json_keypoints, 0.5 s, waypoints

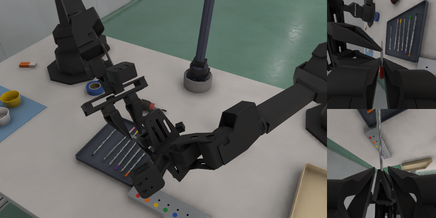R 439 -35 169, 35 61 -71, -86 51 1, 24. L 456 -17 163, -30 -82 -50, 9 50 -86, 3. Camera 841 185 637, -70 -26 -66, -35 94 0
{"right": {"points": [397.2, -108.6, 254.1, 458.2, -46.2, 168.8, 420.5, -24.1, 169.2]}, "left": {"points": [491.2, 81.3, 223.1, 456.5, -10.7, 153.3, 454.5, -22.3, 173.6]}}

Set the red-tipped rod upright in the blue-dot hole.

{"right": {"points": [392.3, -118.7, 274.6, 464.0, -63.5, 188.6, 405.0, -28.3, 189.5]}, "left": {"points": [491.0, 81.9, 220.7, 456.5, -8.9, 149.5, 454.4, -19.2, 166.5]}}
